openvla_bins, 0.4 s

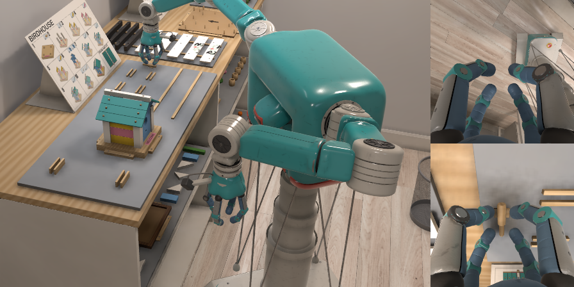R -250 -330 2294, -4 82 57, -86 26 -43, 30, tips 0 -22 123, 21 0 123, 0 22 123, -22 0 123. L 21 160 1297, -3 82 57, -89 -29 36, 26, tips 0 19 123, 20 0 123, 0 -20 123, -20 0 124. Base. Camera 1083, 4 -82 -57

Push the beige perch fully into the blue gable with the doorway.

127 138 135 128 128 128 60 128 128 128 128 128 128 128 128 128 128 128 128 128 128 128 128 128 128 53 128 128 128 128 128 128 128 128 128 128 128 128 128 128 128
